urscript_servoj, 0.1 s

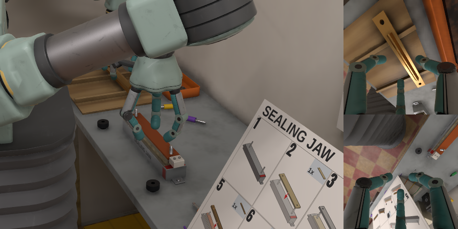R joints 119 25 -107 127 -95 85 -124, 352 -73 199, 0 0 -100, 97 24 0, 41, tips 0 -29 146, 25 14 146, -25 14 147. L joints 76 83 -85 90 -121 98 -12, 390 575 57, 0 0 -100, 98 20 0, 72, tips 0 45 146, 38 -22 146, -38 -22 147. Torso joints 379. Base. Camera 132 -972 688, 24 86 -44, 97 -25 4
servoj([2.0856, 0.4369, -1.8656, 2.2192, -1.6553, 1.4807, -2.1574]) # right
rq_move(181) # right
set_thumb([0.000, -0.029, 0.146]) # right
set_index([0.025, 0.014, 0.146]) # right
set_middle([-0.025, 0.014, 0.147]) # right
servoj([1.3339, 1.4548, -1.4860, 1.5701, -2.1166, 1.7024, -0.2056]) # left
rq_move(126) # left
set_thumb([0.000, 0.045, 0.146]) # left
set_index([0.038, -0.022, 0.146]) # left
set_middle([-0.038, -0.022, 0.147]) # left
set_torso([0.379])
set_base([0.000, 0.000, 0.0000])

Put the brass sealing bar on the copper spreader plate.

set_middle([-0.025, 0.014, 0.146]) # right
servoj([1.2816, 1.4444, -1.4978, 1.5559, -2.0877, 1.6169, -0.1721]) # left
rq_move(125) # left
set_thumb([0.000, 0.044, 0.146]) # left
set_index([0.038, -0.023, 0.147]) # left
